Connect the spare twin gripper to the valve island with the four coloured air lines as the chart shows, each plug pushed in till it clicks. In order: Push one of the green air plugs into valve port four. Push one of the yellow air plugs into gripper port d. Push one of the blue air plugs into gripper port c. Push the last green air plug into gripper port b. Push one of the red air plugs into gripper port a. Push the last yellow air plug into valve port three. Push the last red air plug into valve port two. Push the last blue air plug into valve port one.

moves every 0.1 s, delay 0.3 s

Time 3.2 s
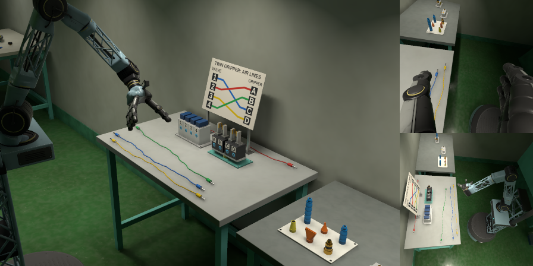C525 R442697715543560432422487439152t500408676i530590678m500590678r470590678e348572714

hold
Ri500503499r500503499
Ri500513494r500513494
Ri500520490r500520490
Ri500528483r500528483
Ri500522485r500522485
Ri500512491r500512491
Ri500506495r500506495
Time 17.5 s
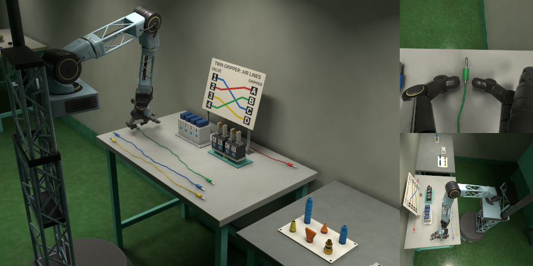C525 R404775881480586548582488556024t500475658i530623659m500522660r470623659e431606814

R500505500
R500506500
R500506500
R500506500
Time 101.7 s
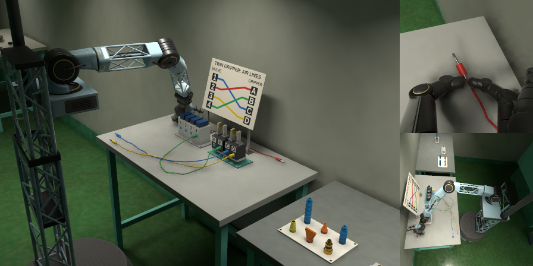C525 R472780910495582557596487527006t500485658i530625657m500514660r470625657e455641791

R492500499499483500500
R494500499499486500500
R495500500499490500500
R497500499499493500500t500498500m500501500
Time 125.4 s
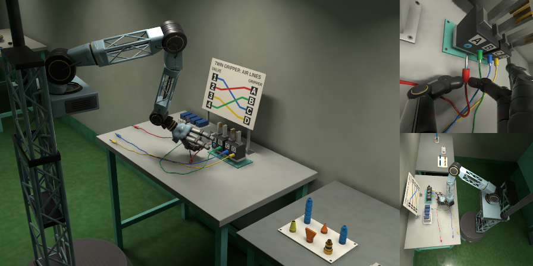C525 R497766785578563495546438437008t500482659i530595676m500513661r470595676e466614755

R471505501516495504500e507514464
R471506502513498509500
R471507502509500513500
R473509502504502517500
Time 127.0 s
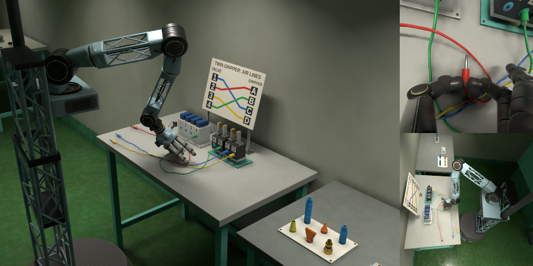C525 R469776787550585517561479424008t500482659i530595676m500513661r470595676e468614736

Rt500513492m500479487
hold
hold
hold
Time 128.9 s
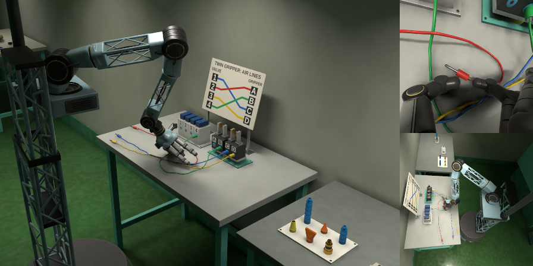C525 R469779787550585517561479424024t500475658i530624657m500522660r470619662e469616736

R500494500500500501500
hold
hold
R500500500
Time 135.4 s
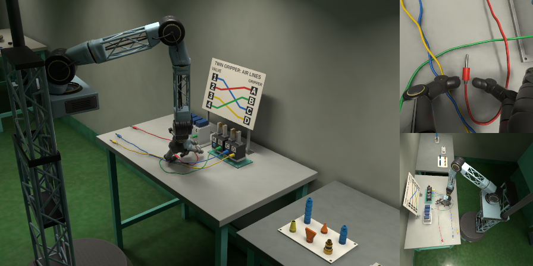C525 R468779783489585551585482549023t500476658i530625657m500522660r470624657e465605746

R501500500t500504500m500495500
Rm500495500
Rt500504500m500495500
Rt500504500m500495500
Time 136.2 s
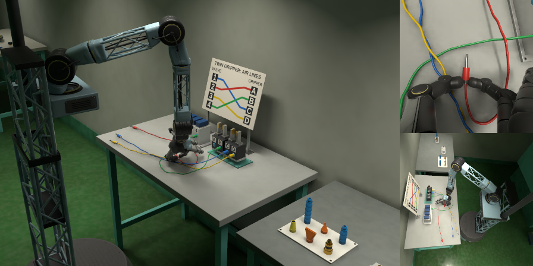C525 R469779783489585551585482549008t500482659i530625657m500513661r470624657e465605745

Ri500492507r500492506
Ri500492506r500492506
Ri500492506m500480488r500492506
Rt500514492i500493505r500492505
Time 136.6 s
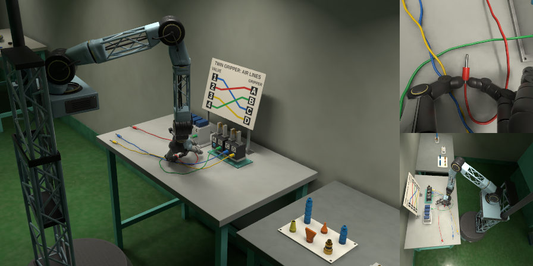C525 R469779783489585551585482549007t500482659i530620661m500512660r470619662e465605745

Ri500493505r500492505
Ri500496503r500492505
Rr500492505
Ri500500499r500493504
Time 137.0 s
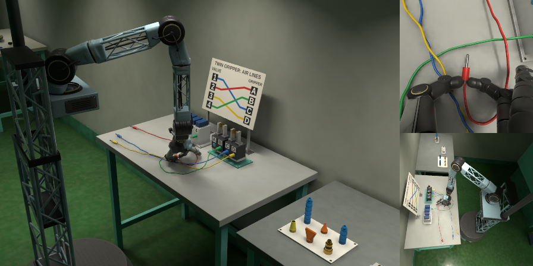C525 R469779783489585551585482549007t500482660i530611668m500511660r470610668e465605745

hold
hold
hold
Rt500515491r500499500
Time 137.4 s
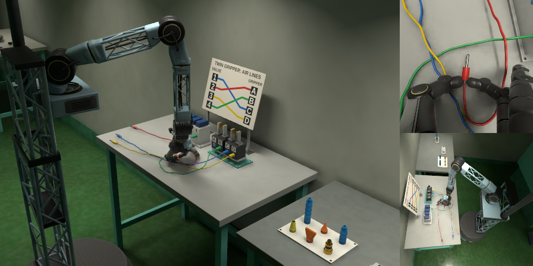C525 R469779783489585551585482549006t500481660i530607671m500511660r470601674e465605745

Rt500511492i500510494m500486491r500504498
Rt500503496i500516489m500498497r500515491
Rt500496498i500516489m500509500r500522486
Rt500494499i500517486m500512501r500520486
Rt500493500m500512502r500511491
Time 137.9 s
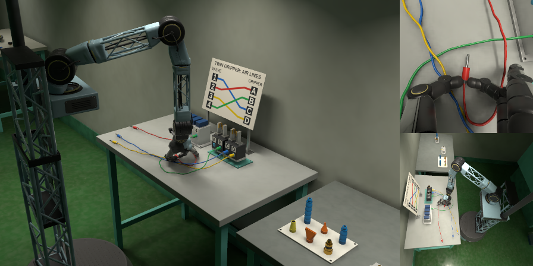C525 R469779783489585551585482549006t500481660i530603673m500511660r470599675e465605745

Rt500494500m500506501r500506494
Rm500501500
Rt500497500i500501499
R500499500t500498500
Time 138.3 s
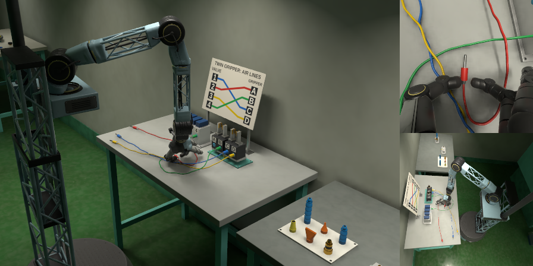C525 R469779783489585551585482549021t500477658i530622660m500521660r470621660e465605745

R500497500
R499496500
R499496500t500500501
Rt500502501
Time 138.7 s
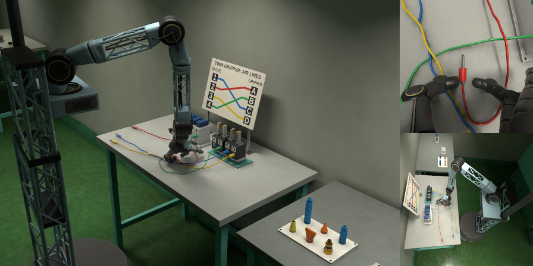C525 R469779783489585551585482549025t500474657i530624657m500522660r470624657e465605745

Rt500502500
R500500500t500502500
hold
hold
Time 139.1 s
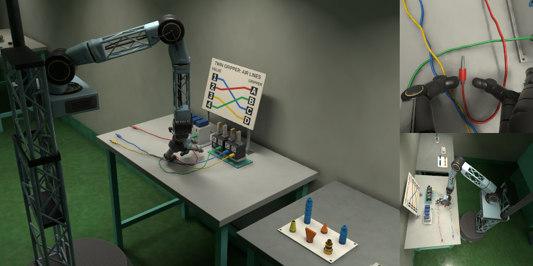C525 R469778783489585551585482549026t500474658i530624657m500522660r470624657e465603745

hold
R499500499500499499500
R498500498500497499500
R498500497500496500500
R499502498500497500500
R499504499
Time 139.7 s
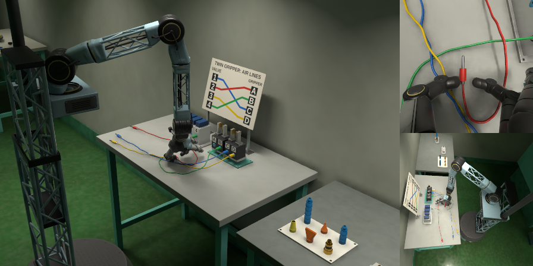C525 R468778783489585551585481550024t500475658i530624657m500522660r470624657e465603745

R499505499
R500506500
R500506500
R500499500
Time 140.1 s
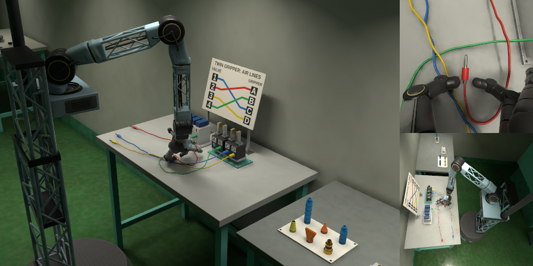C525 R468779782487585551583481553024t500475658i530624657m500522660r470624657e465604746

hold
hold
hold
hold
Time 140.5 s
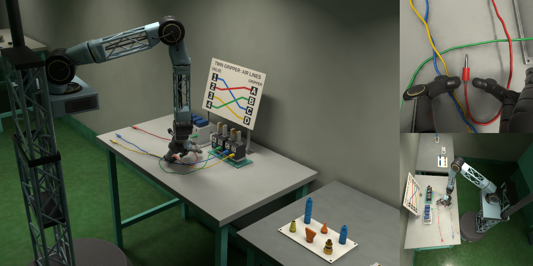C525 R468779782487586550583482553023t500476657i530624657m500522660r470624657e465605746

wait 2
R500500500t500501501m500498500
Rt500504500m500495500
Rm500495500
Rt500504500m500495500
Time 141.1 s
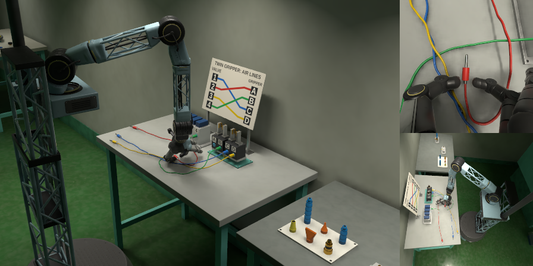C525 R468779782487585550583481553023t500476658i530624657m500522660r470624657e465605746

Rt500504500m500495500
Rm500495500
Rt500504500m500495500
Rt500504500m500495500
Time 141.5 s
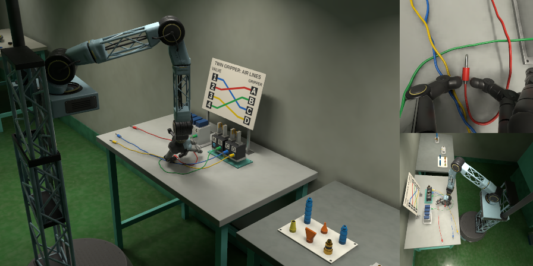C525 R468779782487585550583481553015t500479658i530624657m500517660r470624657e465605746

Rt500501500m500498500
R500500500t500504497i500498502m500492496r500498502
Rt500509494i500494505m500485491r500496504
Rt500513492i500493506m500480487r500493506
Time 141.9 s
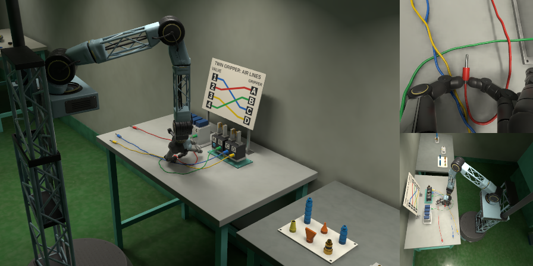C525 R468779782488585551583481553008t500482659i530624657m500513661r470624657e465605746

Ri500492506r500492506
Ri500492506r500492506
Ri500492506m500479487r500492506
Ri500492505r500492505
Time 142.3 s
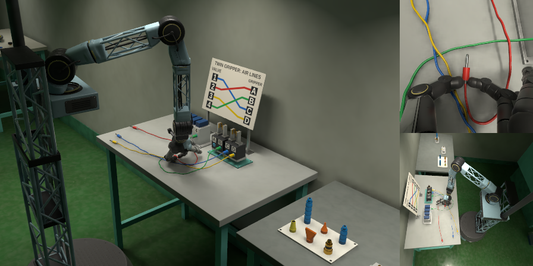C525 R468779782488585551583481553007t500483658i530619661m500513661r470619661e465605746

Ri500492505r500492505
Ri500493504r500493504
Rt500508494i500501500m500486491r500501500
Rt500500498i500511493m500499496r500511493
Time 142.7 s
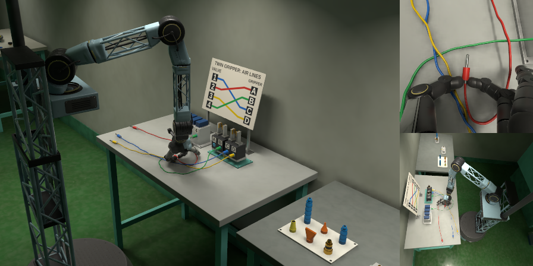C525 R468779782488585551583481553007t500482659i530609668m500512661r470609668e465605746

Rt500494500i500518487m500509499r500515490
Rt500493501i500515488m500511500r500514489
Rt500493500r500509492
Rt500496500m500504501
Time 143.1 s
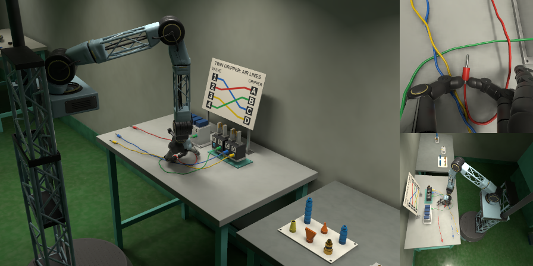C525 R468779782488585551583481553007t500482658i530612667m500512659r470613666e465605746

hold
hold
R500498500t500499500
R500497500
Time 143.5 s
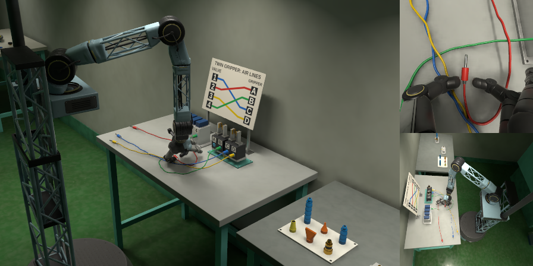C525 R468779782488585551583481553023t500476658i530624657m500522660r470624657e465605746

R500496500
R500496500t500500501
Rt500501500
hold
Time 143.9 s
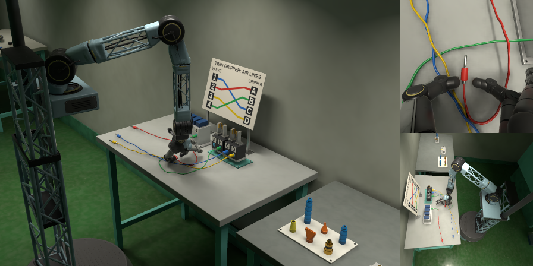C525 R468778782488585551583481553024t500475658i530624657m500522660r470624657e465604746

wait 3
R499500500
R499500499
R498501499500501500500
R498503499
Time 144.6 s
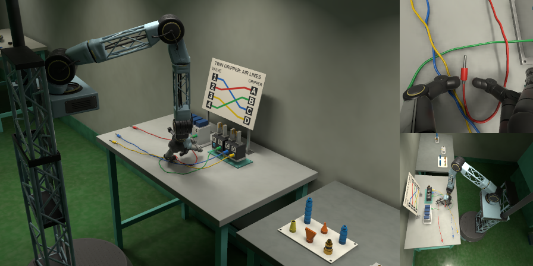C525 R468778782488585551583481553023t500476658i530624657m500522660r470625656e465603746

R499504499501501500500
R500505499
R500505499
R500505500
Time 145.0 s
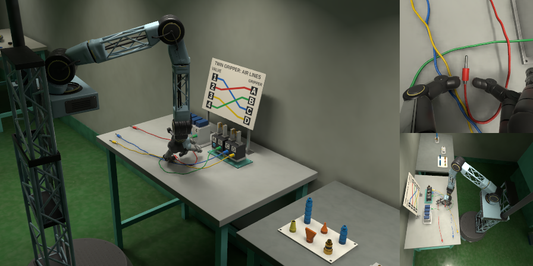C525 R467778782488585551583481552023t500476658i530624657m500522660r470625656e465604746

R500500500
Rt500499501
Rt500499502
R500500500
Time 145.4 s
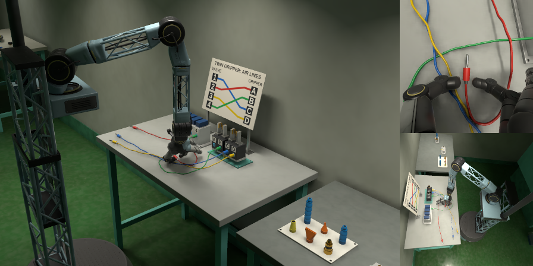C525 R467780781488585551584481551022t500477657i530624657m500522660r470625656e465605745

hold
Rt500499501
hold
hold
R500500500t500502500m500498500
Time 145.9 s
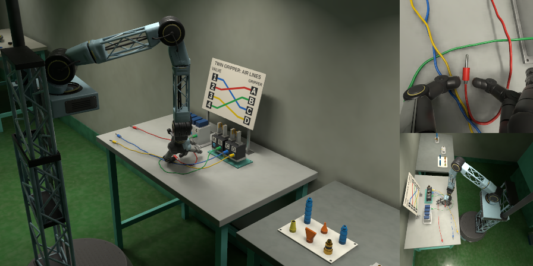C525 R467779781488585551584481551023t500476658i530624657m500522660r470625656e465605745

Rt500505500m500495500
Rm500495500
Rt500504500m500495500
Rt500503500m500495500
Rt500503500m500495500
Rt500504500m500495500
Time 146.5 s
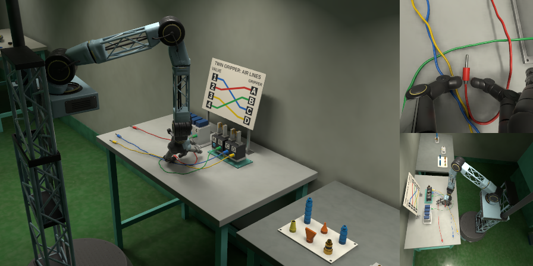C525 R467779781488585551584481551015t500480658i530624657m500518660r470625656e465605745

Rt500504500m500495500
Rt500500499m500499499
Rt500505497i500498502m500491495r500498502
Rt500510494i500495504m500484490r500496504
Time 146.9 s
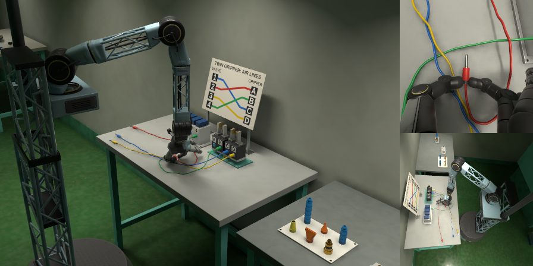C525 R467779781488585551584481551008t500483659i530624657m500513661r470625656e465605745

Rt500513493i500493506m500480488r500493506
Rt500513492i500492506r500492506
Ri500492506r500492506
Ri500492506m500480488r500492506
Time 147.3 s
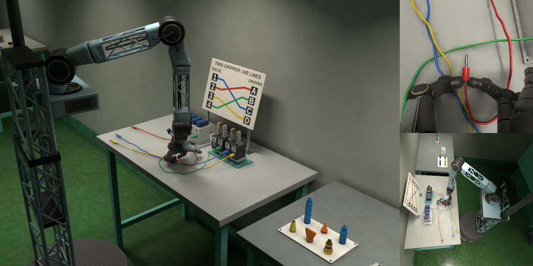C525 R467779781488585551584481551007t500482659i530621659m500513660r470622659e465605745

Ri500492505r500492505
Ri500492505r500492505
Ri500494504m500481489r500494504
Rt500508494i500502499m500488492r500502499
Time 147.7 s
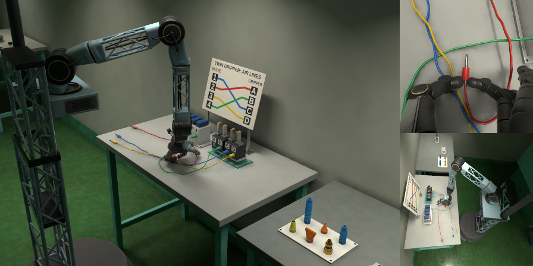C525 R467779781488585551584481551007t500482659i530612666m500512660r470613666e465605745

Rt500499497i500513492m500501498r500511493
Rt500494499i500518487m500509500r500515489
Rt500493499m500511501r500513490
Rr500509493
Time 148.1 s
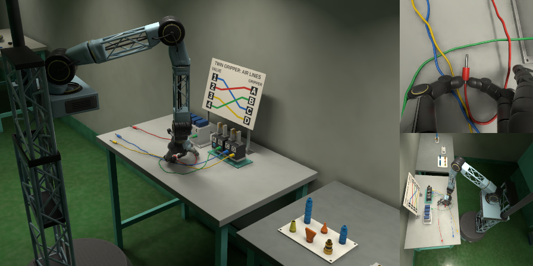C525 R467779781488585551584481551007t500482659i530608669m500512660r470608669e465605745

Rt500496500i500504496
Rm500501500
Rt500498501
R500498500i500505496
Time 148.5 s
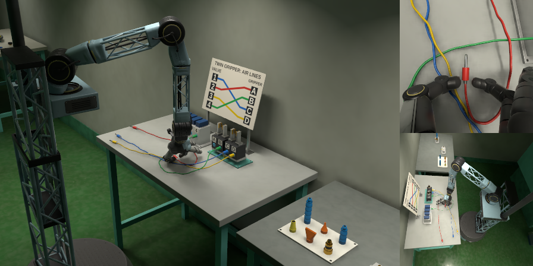C525 R467779781488585551584481551022t500476657i530621660m500522660r470624657e465605745

R500497500
R500496500i500503497
R500497500t500501500
R500498500
